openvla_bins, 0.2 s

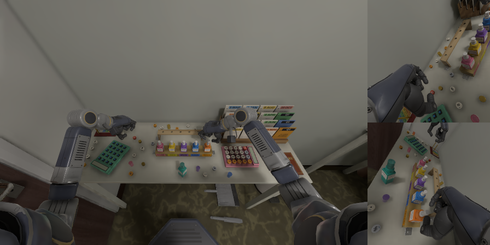R 129 92 688, 1 67 74, -93 -28 26, 15, tips 18 26 106, 17 68 107, 6 44 74, -10 40 66, -21 39 60. L -278 56 675, 0 67 74, -49 65 -58, 14, tips 17 -26 106, 17 -68 108, 7 -43 74, -10 -40 65, -22 -39 59. Base. Head 0 48. Camera 694, 0 -67 -74

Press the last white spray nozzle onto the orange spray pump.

128 128 128 128 77 70 39 128 128 128 128 128 128 128 128 128 128 128 128 128 128 128 128 128 128 128 128 128 38 128 128 128 128 128 128 128 128 128 128 128 128 128 128 128 128 128 128 128 128
